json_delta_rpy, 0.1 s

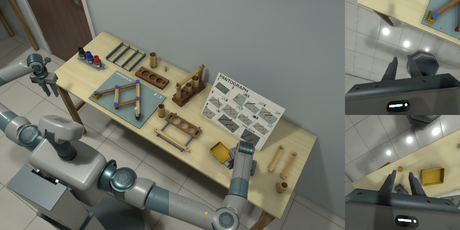R 442 -635 111, -1 1 -100, 67 75 1, 46. L 389 461 204, 0 1 -100, 35 -94 -1, 36. Base. Camera -230 -610 1534, 50 24 -83, 44 -90 0

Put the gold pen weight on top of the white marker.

{"right": {"position": {"x": -0.3, "y": -0.4, "z": -14.7}}}
